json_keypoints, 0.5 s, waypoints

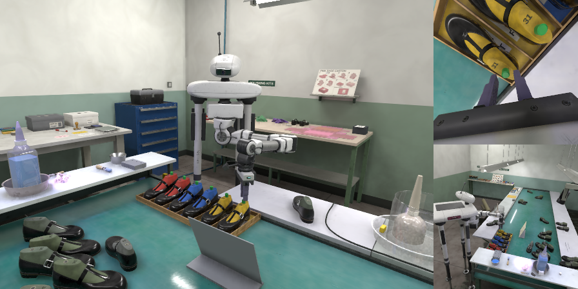R 677 40 819, 0 0 -100, -100 -8 0, 30. Base. Camera 1774 -180 1326, -97 8 -24, 8 100 2
{"arm": {"points": [677.1, 39.9, 939.0, 702.4, 42.5, 819.1, 652.5, 38.5, 819.0]}, "base": [0.0, 0.0, 0.000]}

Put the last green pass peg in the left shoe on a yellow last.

{"arm": {"points": [678.4, 40.4, 1015.8, 717.6, 43.8, 895.5, 637.8, 37.4, 896.0]}, "base": [-0.1, 0.1, 0.000]}
